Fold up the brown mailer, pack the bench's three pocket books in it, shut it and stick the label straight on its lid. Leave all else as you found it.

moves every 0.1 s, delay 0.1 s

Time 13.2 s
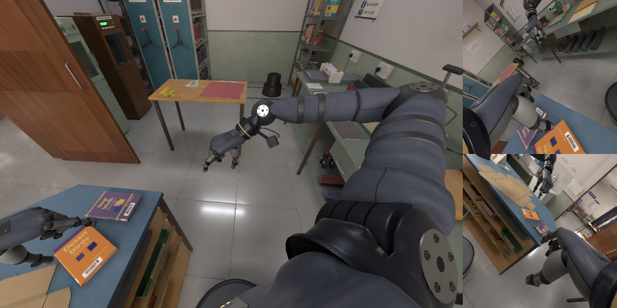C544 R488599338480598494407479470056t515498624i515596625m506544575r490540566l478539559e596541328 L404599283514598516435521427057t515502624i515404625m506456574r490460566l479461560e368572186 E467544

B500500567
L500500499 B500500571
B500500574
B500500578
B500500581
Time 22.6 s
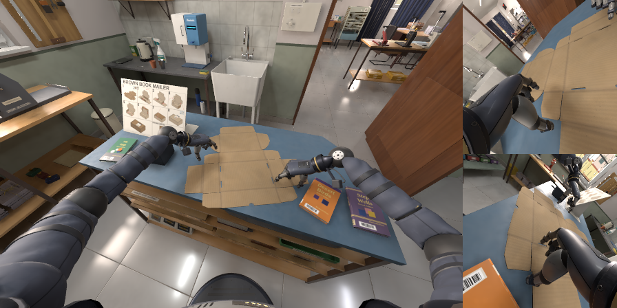C546 R558643347486599503404486523056t515498624i515596625m506544575r490540566l478539559e616597269 L469638387517598512422521441057t515502624i515404625m506456574r490460566l479461560e403596299 E500546

R500502499 L499510500
hold
R500501500
L500502500
R499501501 L501502499
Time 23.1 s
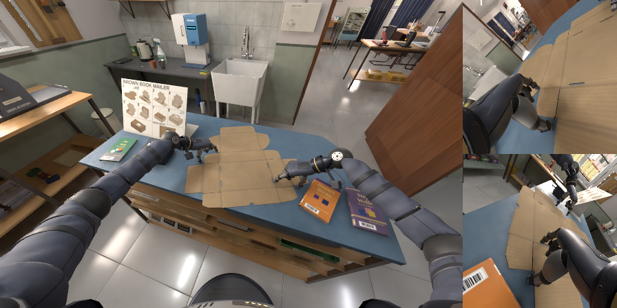C546 R558644347487599503404486523057t515498624i515596625m506544575r490540566l478539559e616598270 L469643388517598513422521441057t515502624i515404625m506456574r490460566l479461560e404597299 E500546

R496501504500501501500 L505502496500501501500
R493501509500502501500t500500501 L508502491500503501500t501500500
R499501516500503500500 L508502481499507502500
R507502523500505500500t500503501 L504503471498511503500t503500500
R509502527501506500500t498503500e493498514 L502503466497512503500
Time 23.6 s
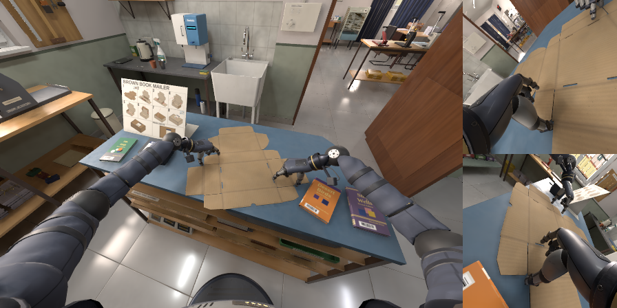C546 R558644353487599503405487528058t518496625i515596625m506544575r490540566l478539559e613599274 L472643380514598510416517448056t514501624i515404625m506456574r490460566l479461560e402598298 E500546

R508502528501506501500 L502503466497512503500t503501500
R506501529500507501500t496503500 L502502466498511502500
R505502529500508501500t495503500 L503502466499511500500
R502501529501508501500 L503501466500510499500t502502500
R501501528502509501500t495502500 L504501466500510500500
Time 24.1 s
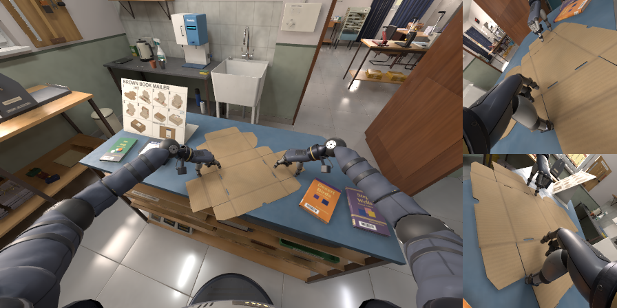C546 R561644367487599505409486539057t517497624i515596625m506544575r490540566l478539559e609598281 L473644363513599505407514465057t515502624i515404625m506456574r490460566l479461560e396598293 E500546

R498501528502510502500t496502500 L506501466499509500500
R497501528502510503500 L508501466499508499500
R495500528502510503500 L508501467499507499500t502500501
R494500528503510503500 L509501467500507500500e490499490
R491500527503510503500t499503500 L509501467500507500500e492499492
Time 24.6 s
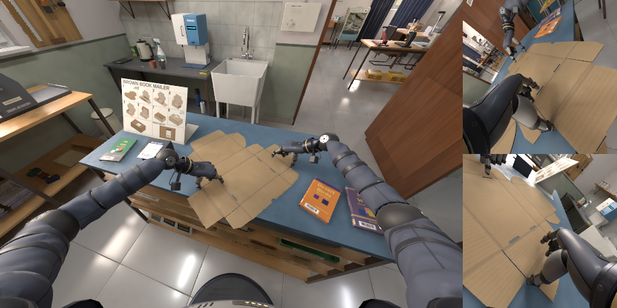C546 R560643382485598510418482555057t513497624i515596625m506544575r490540566l478539559e602598288 L476644345513599503403514479059t515504625i515404625m506456574r490460566l479461560e390600286 E500546

R489500526503509503500 L511501467499506499500t503498500e494501492
R487500526503509503500 L513501469499506499500
R486500525503509503500t501503501 L514501469500507500500
R485500524503509503500 L516501470500507500500t502498500
R483500522503509503500t502503501 L517500470499506499500t501498500
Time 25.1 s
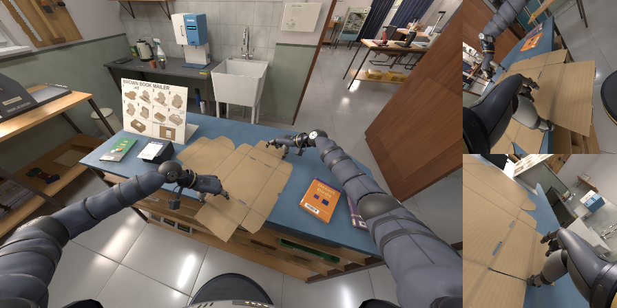C546 R553642396482597516430476567058t513497624i515596625m506544575r490540566l478539559e594598295 L482644327513599502401513492058t517503625i515404625m506456574r490460566l479461560e387600282 E500546

R481501521503508502500 L519500472499506499500t500499500
R480501520503508502500t502504501 L520500473500506500500t499499500
R479501520503508502500 L522500474500505500500
R478501519503507502500 L523500476500505500500t499500500
R476501517503506502500t503503500 L525500477500505500500
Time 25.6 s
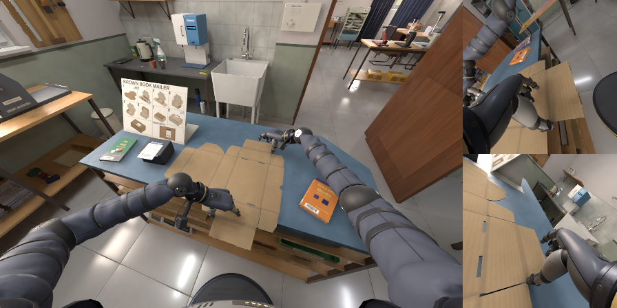C546 R543642407482596523441470575056t514498625i515596625m506544575r490540566l478539559e584598301 L493644312513599500401513502056t516501624i515404625m506456574r490460566l479461560e390604282 E500546

R475501515503506502500 L527500479500504499500t499501500
R475502514503506502500 L529500481500503500500
R476501513502505501500t502500500 L528500484500503500500
R485502508501503501500 L518500491
hold
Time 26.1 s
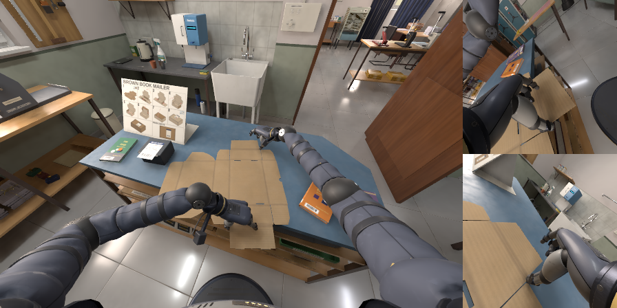C546 R531641415482594528449467579055t515500624i515596625m506544575r490540566l478539559e573597307 L507644301514599499401514509058t515503624i515404625m506456574r490460566l479461560e401610286 E500546

R500502500501501500500
Rt501500500 Lt500499500
hold
hold
Rt501500501
Rt501499501
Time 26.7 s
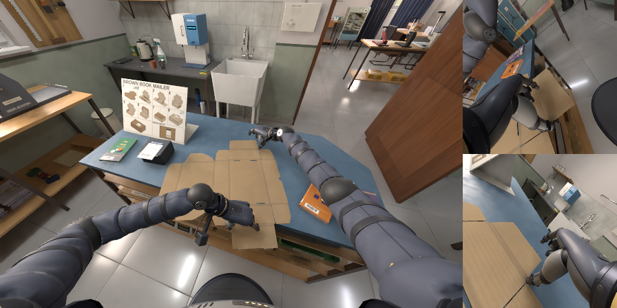C546 R530641415482594529450466580056t515498624i515596625m506544575r490540566l478539559e572597307 L508644301514599499401514509057t515502624i515404625m506456574r490460566l479461560e402610286 E500546

L501500501
Rt501499500
hold
hold
R503500502t501498499 L498497498
R505496504501502501500 L497493497
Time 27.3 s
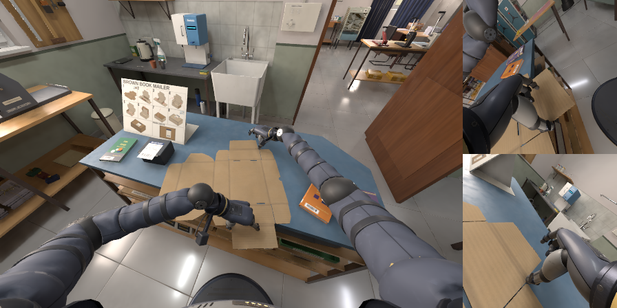C546 R530641415482594529450466580056t515499625i515596625m506544575r490540566l478539559e572597307 L508644301514599499401514509057t515503624i515404625m506456574r490460566l479461560e402610286 E500546

R505484503 L497483497
R504474498500500500500t499500500e516492500 L495475501
R505479481499493498500 L482480519500496500500
R508491462497486496500 L468492537499492500500
R509499453496482496500 L460497547499491500500
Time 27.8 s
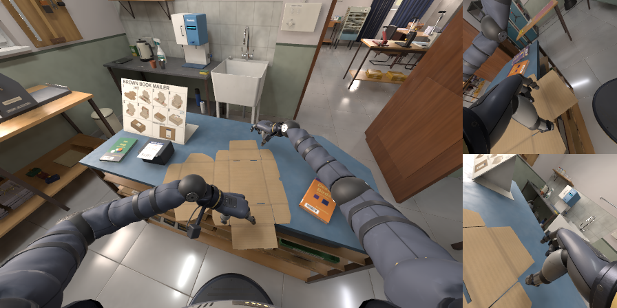C546 R533633411482594527446467577057t515497624i515596625m506544575r490540566l478539559e578595306 L502635306514599500401514505057t515502624i515404625m506456574r490460566l479461560e398606287 E500546

R509498452496482496500 L459497548500491500500
R509498451496482496500 L460497548500490500500
R509498451496481496500 L460497547500490500500
R509499451496481496500 L460497547501490500500
R508499451495482496500 L460497547501490501500
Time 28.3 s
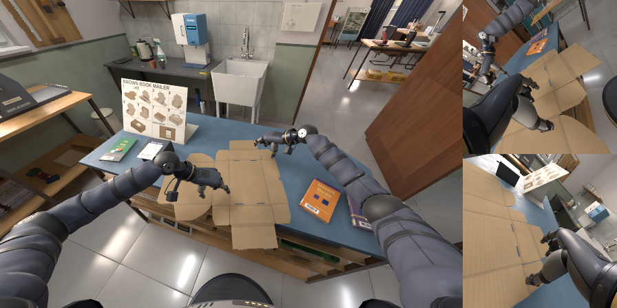C546 R538632384483597516421477557057t515497624i515596625m506544575r490540566l478539559e596598294 L480633332514599502402514487057t515502624i515404625m506456574r490460566l479461560e387598284 E500546

R507499451496483497500e524495482 L460497547500491501500
R505498452497484497500 L463497548500491500500
R502499451497485497500 L471497548501489499500
R499500451497486498500 L481497548501488499500
R497500451498487500500 L494498548502486499500
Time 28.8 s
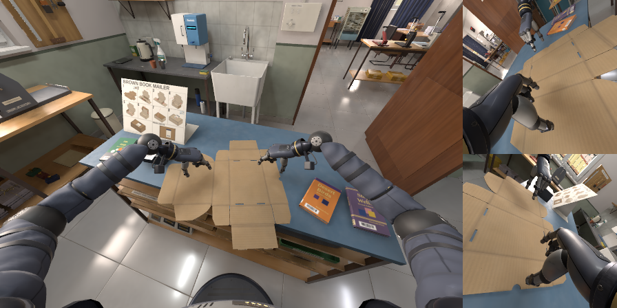C546 R540632358487599506407485532057t515497624i515596625m506544575r490540566l478539559e608596283 L462632358514599505406515469057t515502624i515404625m506456574r490460566l479461560e385594286 E500546

R495500451499489500500 L507498548503485498500e520499521
R494500450499490500500 L521498548504484497500
R493500450499489500500 L531497549504482496500
R492500451499489501500 L537498549504481496500
R492501451499490501500 L538498550505481496500
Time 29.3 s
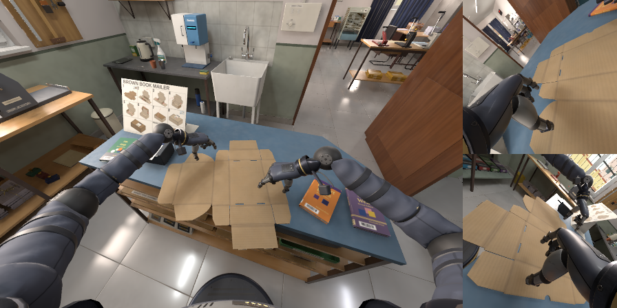C546 R536632328486599502402486511057t515497624i515596625m506544575r490540566l478539559e619594269 L472631387518597514422523441057t515502624i515404625m506456574r490460566l479461560e403594301 E500546

R493501451500490500500 L539498549505482496500
R493500451500490500500 L539497549505482496500
R492500451499490500500e511490485 L539497549506481496500
R493500455499491500500 L537498546505482496500
R496500472499494500500 L524498528504489497500
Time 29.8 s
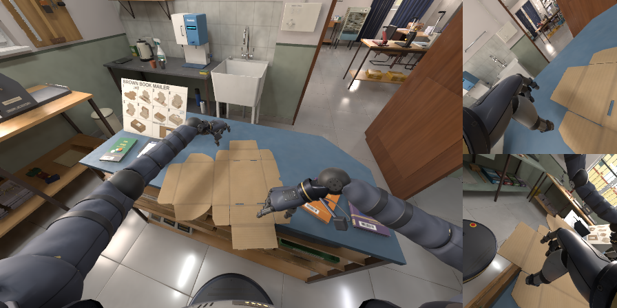C546 R532632305486599500401486495057t515497624i515596625m506544575r490540566l478539559e624591261 L490630412518595526445532423057t515502624i515404625m506456574r490460566l479461560e425592311 E500546

L510498510
R498500499
L500500500
hold
hold
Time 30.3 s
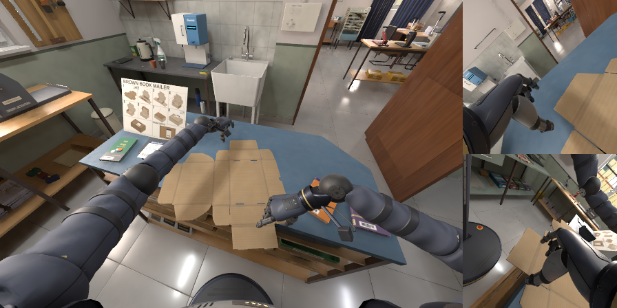C546 R532632300486599499401486492057t515497624i515596625m506544575r490540566l478539559e625589259 L494629417518594530451535420057t515502624i515404625m506456574r490460566l479461560e436589313 E500546

R501500500 L502499499
R501500501
hold
L500500500
hold
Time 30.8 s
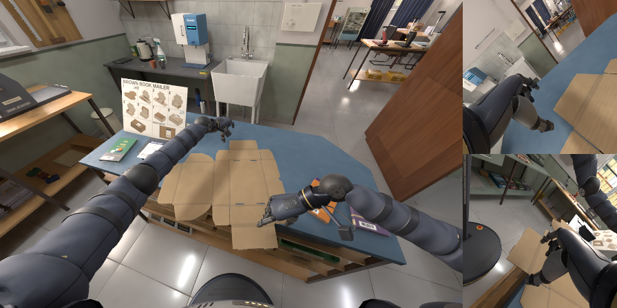C546 R532632300486599498401486492057t515497624i515596625m506544575r490540566l478539559e625589259 L494629416518594530451535420057t515502624i515404625m506456574r490460566l479461560e435590313 E500546

hold
R501515501 L500515501500499500500
R501530503 L500529502
R501530502 L500531502500499500500
R501522501 L501521501
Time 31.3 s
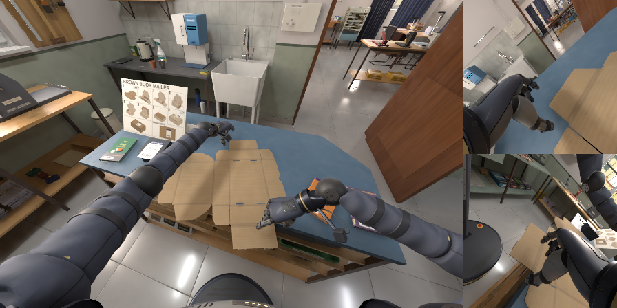C546 R532640301486599498401486492057t515497624i515596625m506544575r490540566l478539559e624592258 L494637417518594530452535420057t515502624i515404625m506456574r490460566l479461560e438591313 E500546

R500512500 L500512500
hold
hold
L499502500
Lt500501500
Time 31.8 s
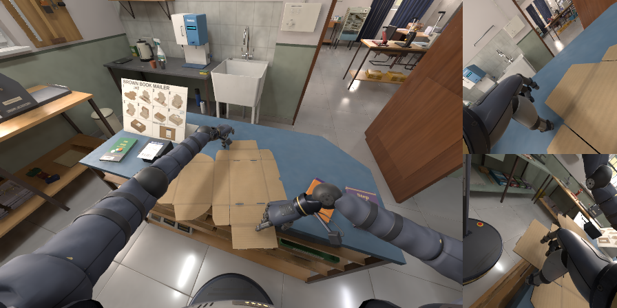C546 R532644301486599499401486492057t515497624i515596625m506544575r490540566l478539559e623594257 L494641417518594530452535420057t515502624i515404625m506456574r490460566l479461560e441592313 E500546

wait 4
R499499500
hold
hold
Lt499502500
hold
R500500503 L500502497500501500500
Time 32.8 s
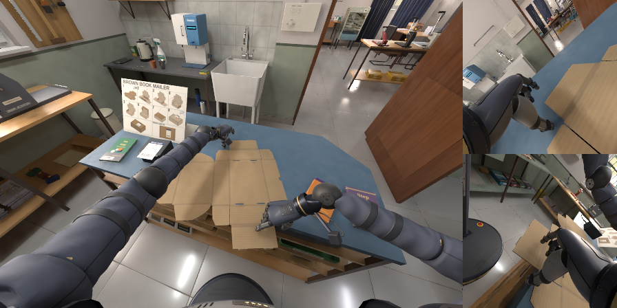C546 R532644301486599499401486492057t515497624i515596625m506544575r490540566l478539559e623594257 L494641417518594530452535420057t515502625i515404625m506456574r490460566l479461560e441592313 E500546

R499500508 L501503492499503501500
R500500516500502500500 L493503489499504501500
R503500524500505500500 L478503489499504500500t501503499
R506501531501506500500t493500500 L467503489498504500500e465506493
R506501535502506500500t489497499 L463503490498504501500t501504499
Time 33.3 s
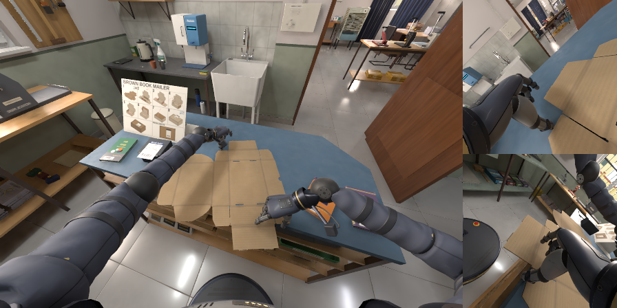C546 R533644308486599498401486497054t530501625i515596625m506544575r490540566l478539559e622595260 L489641413518594528447533422056t515501625i515404625m506456574r490460566l479461560e434595312 E500546

R507501539502505500500t477495499 L464503490498505501500
R508500541503505500500t467493500 L467503488498506501500t500501500
R506502534501504501500t481497499 L469503486498506501500t501499500
R505501530501505501500t486501499 L469503482498506501500
R504501530501506500500 L470503480497507501500
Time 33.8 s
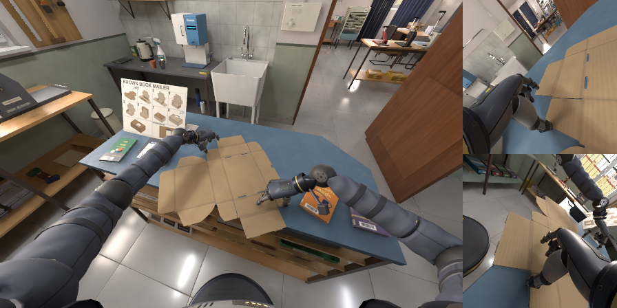C546 R536644325486599501401486508061t512493623i515596625m506544575r490540566l478539559e618597265 L471642406518595523439530426056t513501624i515404625m506456574r490460566l479461560e417597306 E500546

R504501530501506500500t495504500 L472503479497509502500t503502500
R504501531500506500500t500504501 L475503477497509502500t503502500
R504501530500506500500t503504501 L476503474497510502500
R503501529501506501500t504504501 L478504471497511502500
R503501530501506501500t504504501 L480504470497511503500t501503500
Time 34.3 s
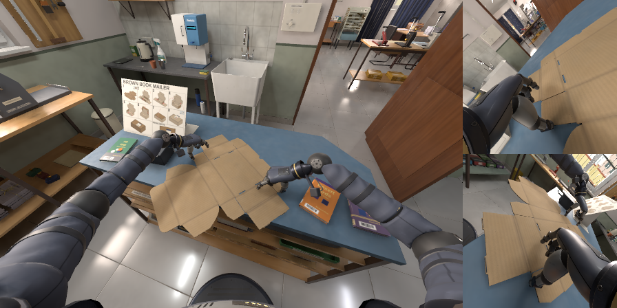C546 R538644341487599502403486519058t508497623i515596625m506544575r490540566l478539559e613600272 L456642393518597516427524436056t516501624i515404625m506456574r490460566l479461560e403598299 E500546

R502502530500506500500t504503501 L484504469497511503500
R502502530500506500500 L487504468496512503500t501503500e480496486
R502502530500506500500t501502501 L490504467496512504500t500502500
R502502531501507500500 L493504466497512504500
R502502530501508500500 L496503465498512502500
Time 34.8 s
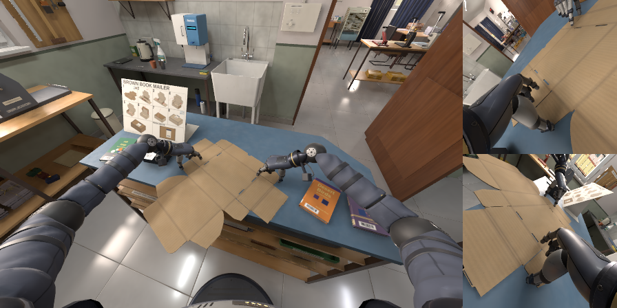C546 R540644357487599504406487530056t515499625i515596625m506544575r490540566l478539559e607601281 L449644376513599508414516452059t515504624i515404625m506456574r490460566l479461560e392597291 E500546

R501502530501508501500t499501500 L499502464499512501500
R501502530501509501500 L502501464499511500500t501500500
R501502530501510501500t498501500 L505501465499510499500
R501502530502510502500t497501500e490498512 L507502465499509499500t501499500
R500501530502510504500 L509502466499508500500
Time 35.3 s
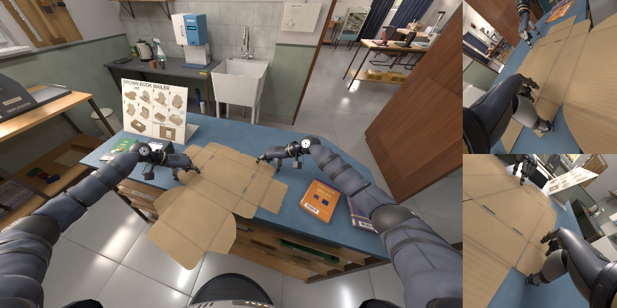C546 R540644373487599506412486546057t517497625i515596625m506544575r490540566l478539559e600601288 L449644356513599505405514471059t515504624i515404625m506456574r490460566l479461560e384597281 E500546

R500501530503511504500 L512501467499508500500t501498500
R500501530503511504500t497503500 L515501468500507499500e491497489
R500501530503511504500t497504500 L517501468500506499500t501498500
R499501530504511503500 L518501469499506500500
R500499523503508503500t497504500 L513499477499505500500
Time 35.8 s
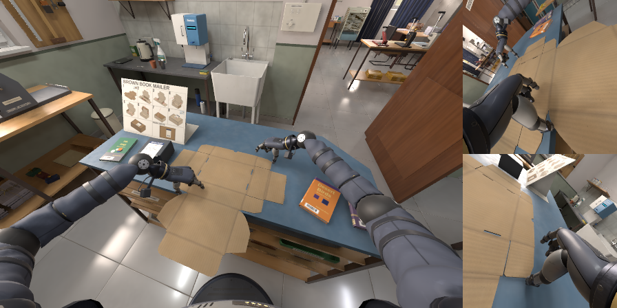C546 R540643389483598513424479562058t515497624i515596625m506544575r490540566l478539559e593599295 L456644338513599503402514483058t515503624i515404625m506456574r490460566l479461560e378595274 E500546

R503497511502504502500 L503495489
R505489503 L497488498
R504477500t502499500 L497477500
R502476500 L499477500
R500488499t502498500 L499488500
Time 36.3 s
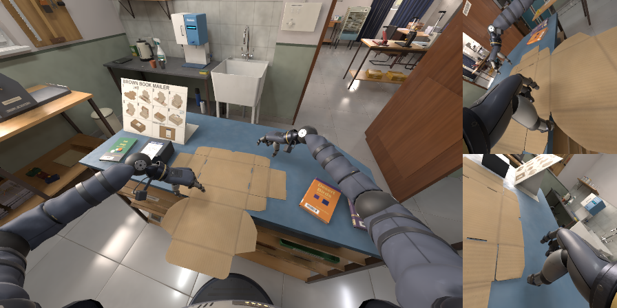C546 R542636394482597516428476565055t513500624i515596625m506544575r490540566l478539559e592598297 L458637334513599502402514486057t515502624i515404625m506456574r490460566l479461560e376593272 E500546

R500498500
hold
hold
hold
hold
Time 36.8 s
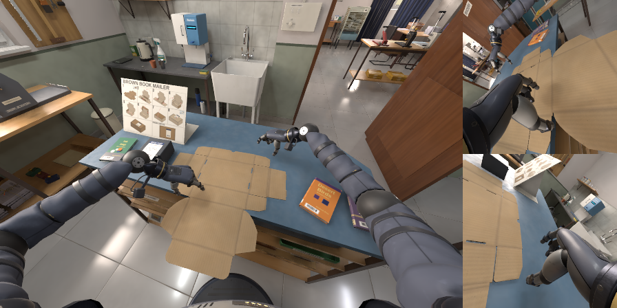C546 R542635394482597516428476565056t515498624i515596625m506544575r490540566l478539559e593597297 L457635334513599502402514486057t515502624i515404625m506456574r490460566l479461560e375592273 E500546

hold
R500500499
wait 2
R500500500
R499500497500499500500 L499500503
R495500480500494499500 L498499523501494498500
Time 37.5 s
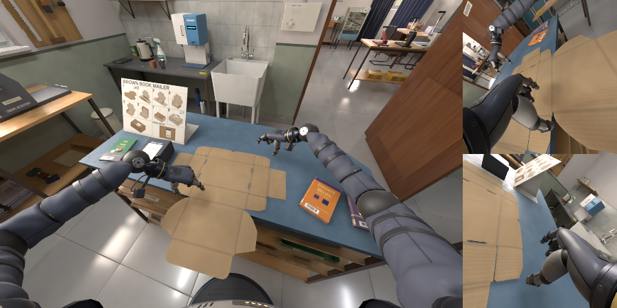C546 R542635393482597516428476565056t515498624i515596625m506544575r490540566l478539559e593597297 L457635334513599502402514486057t515502624i515404625m506456574r490460566l479461560e375592273 E500546

R491500461499489498500 L497498544502487497500
R489500452499487498500 L496497554502483497500
R488500451499486498500e521501480 L496497555502483497500
R488500451498486498500 L496497555502483497500
R488500451498486498500 L496497556503483497500
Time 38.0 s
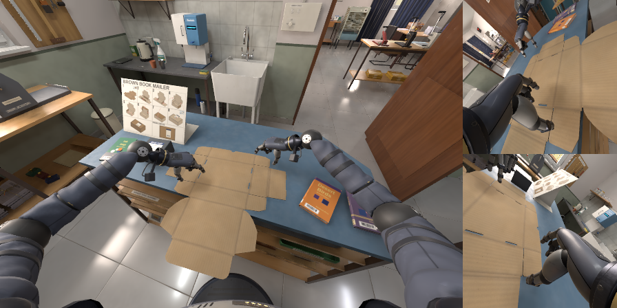C546 R537634375482598513417478551056t515498624i515596625m506544575r490540566l478539559e602599288 L456635355517598507408519466057t516502624i515404625m506456574r490460566l479461560e382595280 E500546

R487501450498486498500 L496497556503483497500
R487500451498485498500 L496497556503483497500e521499524
R488500451498485498500 L496497555503482497500e523498524
R488500451499486498500 L496497555503482497500e526496525
R489502454499487498500 L497499554503483497500
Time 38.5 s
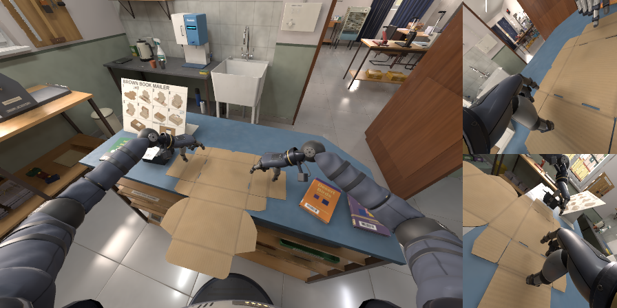C546 R530634348484599506405483528056t515498624i515596625m506544575r490540566l478539559e609599279 L454633385520597516424526440057t516502624i515404625m506456574r490460566l479461560e393596293 E500546

R490505460498488499500 L497501550503485498500
R493513473498492499500 L498509535502489499500
R497520487 L498517520502493499500
R499521496 L499521509
R499516499500499500500 L500519503
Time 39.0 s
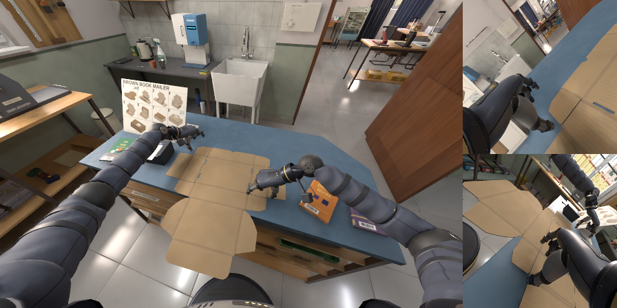C546 R526640330486599502402486512056t515498624i515596625m506544575r490540566l478539559e612600274 L453637407519595524441530425057t516502624i515404625m506456574r490460566l479461560e407595303 E500546

R500509500 L500511500
hold
Lt499500500
Lt499501500
R500502501
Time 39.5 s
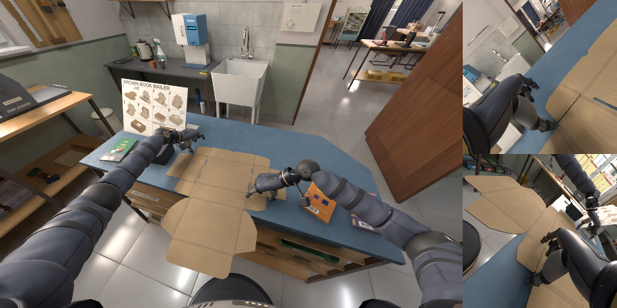C546 R526644331487599502402486511056t515498624i515596625m506544575r490540566l478539559e611602273 L453642408519595525442531425056t515501624i515404625m506456574r490460566l479461560e410597303 E500546

R497502506500502501500 L503502496499502501500t500502500
R496502510t501499500 L506502490499504501500
R504501512500502501500 L505502482498507502500
R514501512500502500500t498502501 L503503475497509502500
R520502512500502500500t497501501 L502503471497510502500
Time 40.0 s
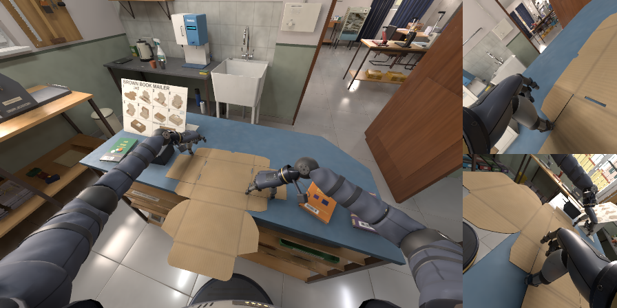C546 R527644334486599502402486514057t518497624i515596625m506544575r490540566l478539559e610602275 L454642402518596521435528429056t514502624i515404625m506456574r490460566l479461560e408597301 E500546

R521502511500502501500t496500500 L503503471497511502500t502502500
R521502512500503501500 L504503472497511503500
R519502512t496499499 L504502475497510503500t503502500e486499492
R514499506t496498499 L501500486t503502500
R509495500 L497494498499501499500t503502500
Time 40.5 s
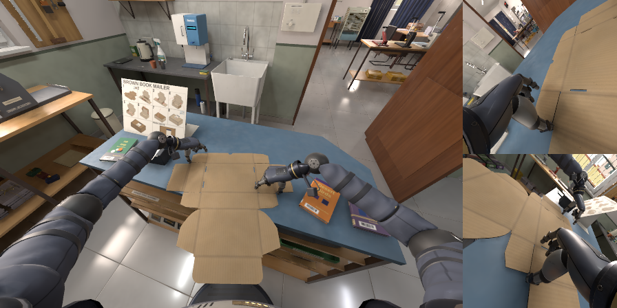C546 R536644340486599502403486518055t516499625i515596625m506544575r490540566l478539559e612600274 L455643388516598513422521441057t514502624i515404625m506456574r490460566l479461560e400598296 E500546

R504483498t499498500 L497482503500499499500
R502475498t502500500 L498473502t500499500
R501481499 L499481500t499498500
R500493499 L500493500
hold
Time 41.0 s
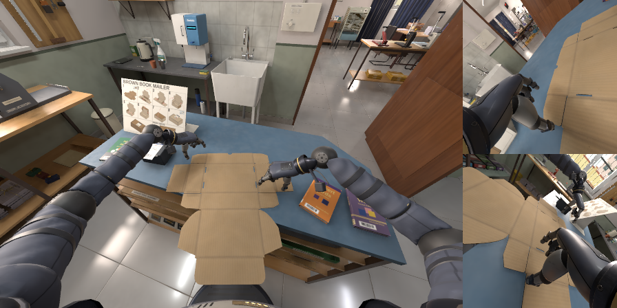C546 R538636339486599502403486518056t515498624i515596625m506544575r490540566l478539559e615596273 L454634388517598513423521440057t516503624i515404625m506456574r490460566l479461560e397595296 E500546

Lt499500500
hold
hold
B504500501
B516500501
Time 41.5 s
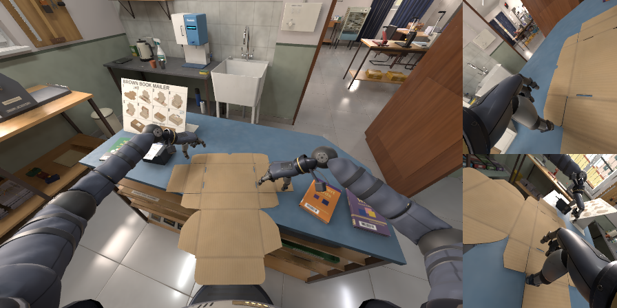C546 R538636339486599502403486518056t515498624i515596625m506544575r490540566l478539559e615596273 L455634388517598513423521440057t515502624i515404625m506456574r490460566l479461560e397595296 E500546

B527500500
B530500500
B522500500
hold
hold
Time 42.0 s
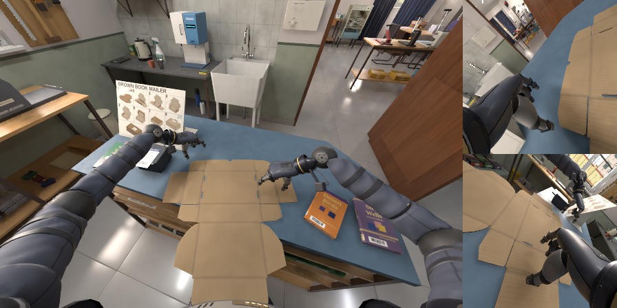C547 R538637338486599501403486518056t515498624i515596625m506544575r490540566l478539559e615596270 L455636387517598512423521440057t515502624i515404625m506456574r490460566l479461560e397595293 E500546

hold
R500498496501500500500
hold
hold
hold
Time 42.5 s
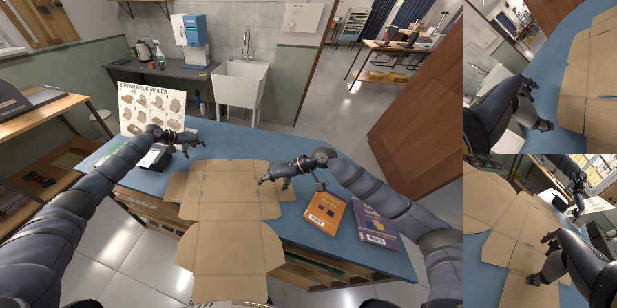C546 R538636339486599502403486518056t515498624i515596625m506544575r490540566l478539559e615596272 L455635388517598513423521440057t515502624i515404625m506456574r490460566l479461560e397595296 E500546

hold
R503498490500499501500t500504500i500496500 L497498471500506500500t500497500i500503500
R506500485500498501500t501508497i500489492 L494501447500513500500t500492498i500510493
R508500482501498501500t500511491i500488488 L491502436500515500500t500489491i500512489
R507498481501498502500t501513483i501488483 L492500435500516500500t500488484i501512483
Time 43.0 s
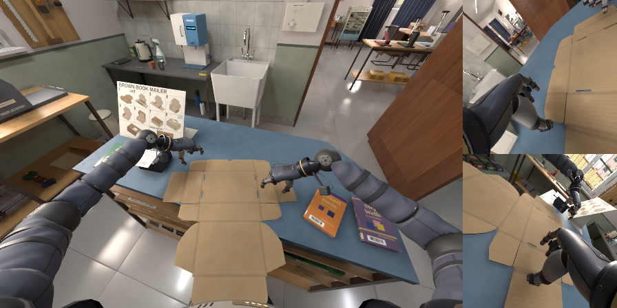C546 R540636334485599503402484516042t516507621i515584618m506544575r490540566l478539559e618595268 L452635370518598511415521452043t515494622i515416619m506456574r490460566l479461560e387596285 E500546

R508499481500497502500t500510486i501490490 L492500435500516500500t501490485i501510488
R508500482500497502500t500511491i501490495 L493500436499516500500t501489490i501510494e471489464
R508500483500498502500t501510497i501491499 L493501436499516500500t501488496i501510499e473485465
R507499482500498502500t502511499 L493501436499516499500t501490499i501505500e475484465
R507499482500497502500t501508500i501495500 L492501436499516499500t501492500i501505500
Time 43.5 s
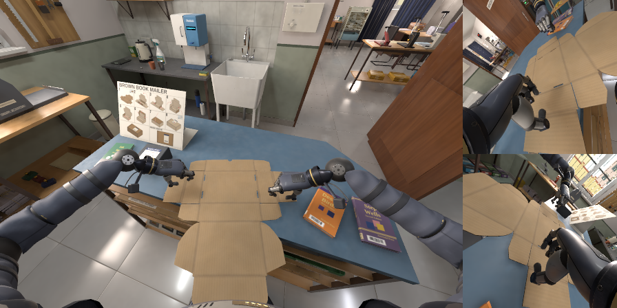C546 R544635324481598503403481511017t517524606i517569608m506544575r490540566l478539559e624591260 L448635336520598506405521478017t517476606i517431608m506456574r490460566l479461560e371591265 E500546

R507499483t499497499i500498499m500500499 L493500440499515500500t500502500i500502499
R505500489500499501500t500502498i502491497m500500497r500501498l501500499 L496500462499509500500t500499498i501508497m500500498r500499498l500500498
Rt500499500i500498500m501500500r500500501l501500500 Lt501500500i500502500m501500500r500499500l501500500
Rt501502501m500500501r500500501l500500501 L500500499t501497500m500500501
Rt500501500i499500500l500500501 Lt500497500i500502500m500500501
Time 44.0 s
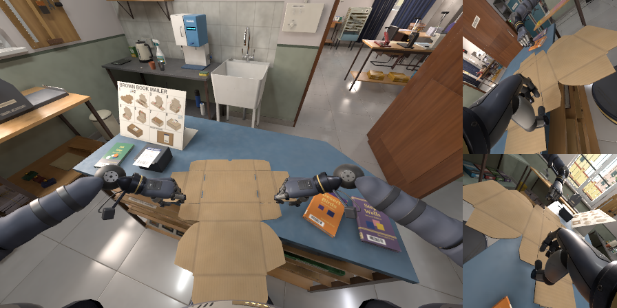C546 R546635319479598503403479509011t517527606i518563607m507544573r490540566l479539559e626588256 L446635320521598503403521491012t518473606i518436607m507456573r490459566l479461559e366584257 E500546

Rt500507497i501493497m500500498r500500498l500500498 Lt501490496i502510496m500500497r500500497l500500498
Rt500501500i500501501m500500501r499500500l500499500 Lt500498500i500502500m499500500r500501500l499500500
Rm500500501l500500501 Lt500502501i499496502m500500501
R501500500r500500501l500500501 Ll500500501
hold
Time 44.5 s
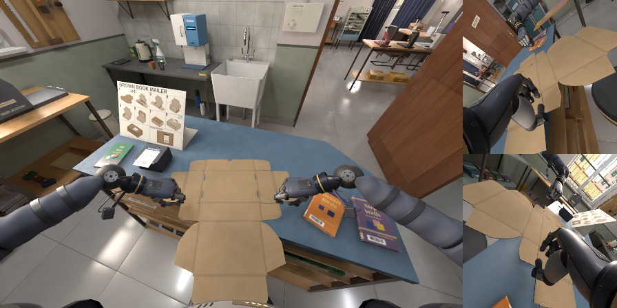C546 R546635319479598502403479509009t517529606i518564608m506544574r490540566l479539560e626588256 L446635319521598502403521491008t518470606i518437607m506457574r490460566l478461559e366584257 E500546

hold
hold
R497516501 L503516501
R495530502 L505531502
R495530502 L505530502
R497521501 L503520501
